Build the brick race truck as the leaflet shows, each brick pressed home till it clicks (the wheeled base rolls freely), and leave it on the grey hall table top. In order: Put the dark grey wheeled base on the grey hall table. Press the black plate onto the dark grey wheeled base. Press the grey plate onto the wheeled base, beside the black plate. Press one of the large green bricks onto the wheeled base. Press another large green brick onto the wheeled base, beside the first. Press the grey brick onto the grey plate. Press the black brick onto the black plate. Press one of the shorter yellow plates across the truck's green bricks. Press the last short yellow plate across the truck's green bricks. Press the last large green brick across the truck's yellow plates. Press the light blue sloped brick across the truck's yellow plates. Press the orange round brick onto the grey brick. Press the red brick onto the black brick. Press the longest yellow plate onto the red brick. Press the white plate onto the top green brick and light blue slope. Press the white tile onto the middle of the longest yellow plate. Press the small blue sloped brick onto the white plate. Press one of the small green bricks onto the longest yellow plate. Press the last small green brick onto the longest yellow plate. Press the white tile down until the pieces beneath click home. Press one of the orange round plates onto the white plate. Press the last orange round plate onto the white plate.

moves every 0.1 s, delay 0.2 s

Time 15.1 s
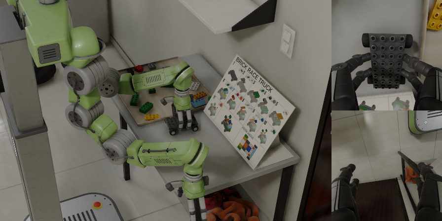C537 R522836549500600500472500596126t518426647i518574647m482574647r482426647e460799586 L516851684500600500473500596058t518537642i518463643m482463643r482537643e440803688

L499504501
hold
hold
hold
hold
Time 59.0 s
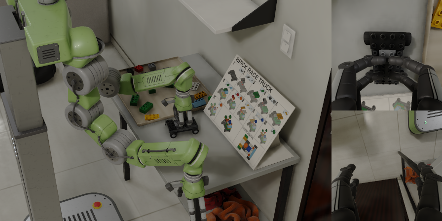C537 R522836549500600500472500596126t518426647i518574647m482574647r482426647e460799586 L517852684500600499474501597004t518510628i518490629m482488631r482512631e441802689

L498491501t500504504i500495504
L498489501
L499490500t500499498i500501498
L498495500t500498497
Lt500497497
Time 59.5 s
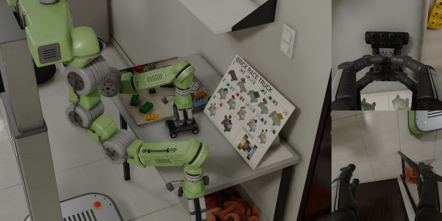C537 R522836549500600500472500596126t518426647i518574647m482574647r482426647e460799586 L517848684500600500474500597013t518515634i518486634m482488631r482512631e442802689

L499499501
Li500501499
Lt500503500i500498499m500497500r500503500
L496498503500498500500t500509500i500492499m500491500r500509500
L491496507500496500500t500514501i500486500m500486500r500514500
L484496513500492500500t500513502i500487500
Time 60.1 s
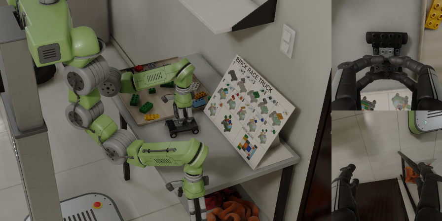C537 R522836549500600500472500596126t518426647i518574647m482574647r482426647e460799586 L517847684500600500474500596010t518513631i518487630m482487631r482513631e441802689

L476497520500489500500m500492500r500508500
L468497527500484500500
L462499533500481500500t500500499
L460501536500479500500t500499498
L459503536500479501500
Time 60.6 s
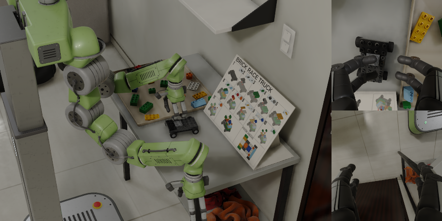C537 R522836549500600500472500596126t518426647i518574647m482574647r482426647e460799586 L503845696501600500451501587039t518528632i518473630m482474631r482526631e429807693

L459505536500479501500
L460506535500480501500
L465506530501482501500
L472506524501486501500
L481505516500491501500
